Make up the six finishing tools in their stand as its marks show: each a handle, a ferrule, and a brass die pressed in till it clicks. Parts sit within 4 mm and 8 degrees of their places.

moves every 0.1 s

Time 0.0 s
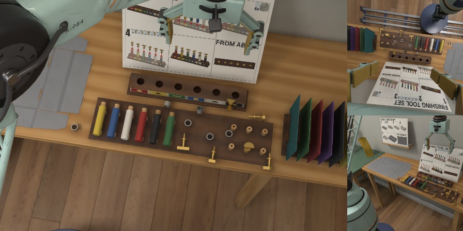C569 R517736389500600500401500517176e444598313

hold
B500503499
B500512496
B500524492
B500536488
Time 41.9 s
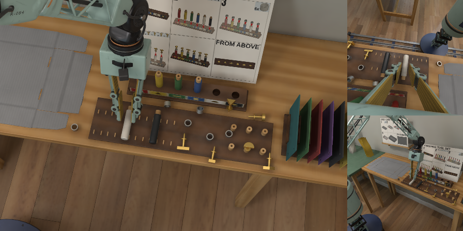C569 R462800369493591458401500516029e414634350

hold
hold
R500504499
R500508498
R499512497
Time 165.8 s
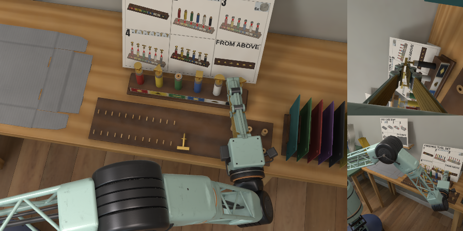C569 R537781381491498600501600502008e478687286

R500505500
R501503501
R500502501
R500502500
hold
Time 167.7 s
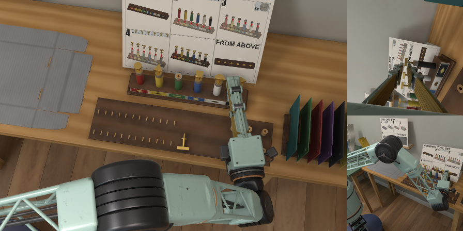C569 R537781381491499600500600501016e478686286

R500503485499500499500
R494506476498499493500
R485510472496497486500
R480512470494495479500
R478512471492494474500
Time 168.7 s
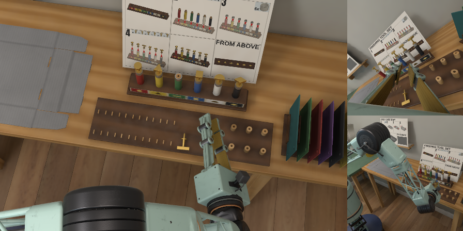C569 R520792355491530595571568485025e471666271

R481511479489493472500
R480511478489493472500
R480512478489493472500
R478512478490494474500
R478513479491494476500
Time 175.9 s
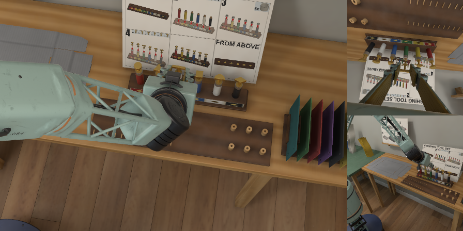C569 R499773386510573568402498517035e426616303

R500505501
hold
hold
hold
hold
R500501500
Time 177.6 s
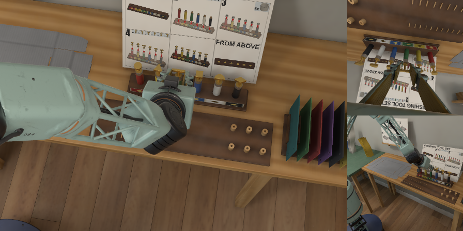C569 R498778386511572568401500516035e429619304

hold
R500500500500500500500
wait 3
R500500500500500500510
R500500500500500500507
hold
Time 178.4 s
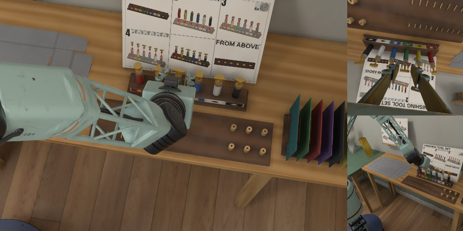C569 R498778386511572568401499516043e429619304

hold
R500498500
R500493500
R500488500
R500484500
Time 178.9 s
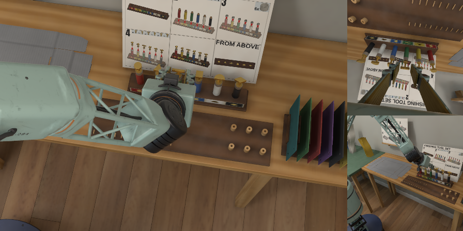C569 R498775386511572568401500517042e427617303

R501485504
R502490514
R503496519
R502499513500499500500
hold
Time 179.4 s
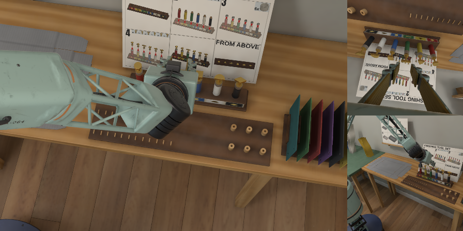C569 R499771392510573568401499516042e425616305

hold
hold
R500500499500500500460
R500500499500500500460
R500500500500500500460
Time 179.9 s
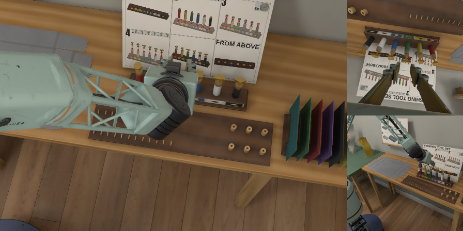C569 R499771392510572568401499516033e425616305

R500500500500500500461
hold
hold
hold
hold
R500501500
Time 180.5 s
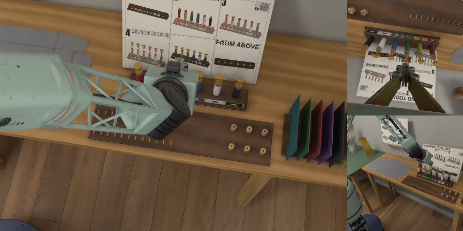C569 R499771392510572568401499516000e425616305

R500503500
R500505500
R500506500
R500506500
R500508500
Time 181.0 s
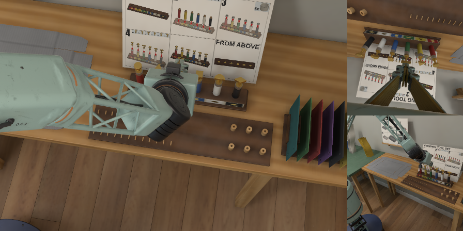C569 R500772392511572568401500516000e426617305

R500509500
R499510500
R499510501
R500508501
R500506500
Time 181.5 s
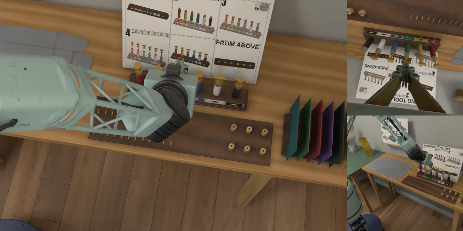C569 R500774392511572569401500516000e426618306

R500504500
R499502501
R500499501
R500498501
hold
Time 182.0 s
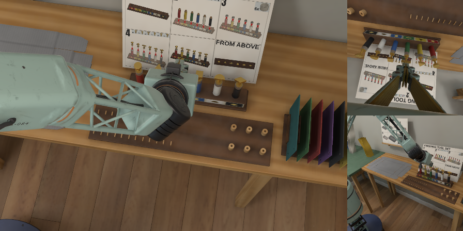C569 R499773392510572568401499516000e426617306

hold
hold
R499495496500500500540
R498489491500500500540
R497484479500500500540
R496483467500500500533
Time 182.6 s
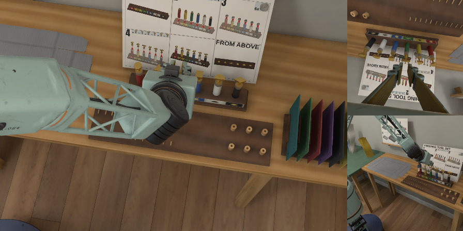C569 R499769388511572568401500516026e423614302

R493481454
R491480446500500501500
R491481444
R493484448
R494488458
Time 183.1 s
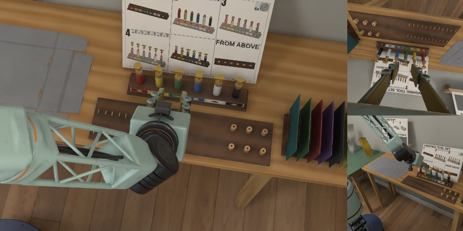C569 R494759360512571569401500517045e415604285

R495491467
R497494477
R498497486
R499500494
hold
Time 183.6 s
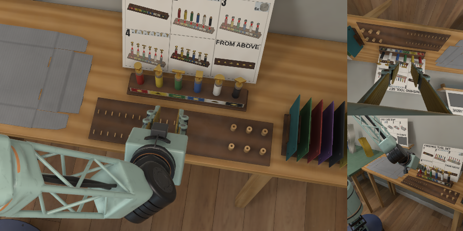C569 R492756349511572569401499516045e413601278

hold
hold
hold
hold
hold
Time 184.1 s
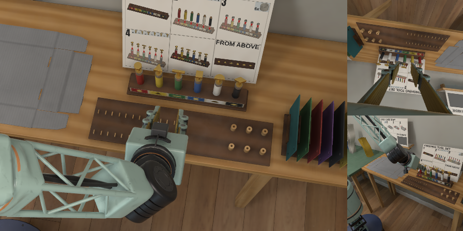C569 R492756349511572568401499516045e413601278

hold
hold
hold
hold
hold
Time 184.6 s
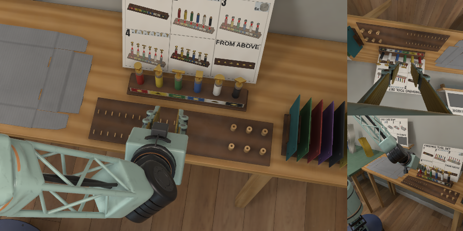C569 R492756349511572568401499516045e413601278

done
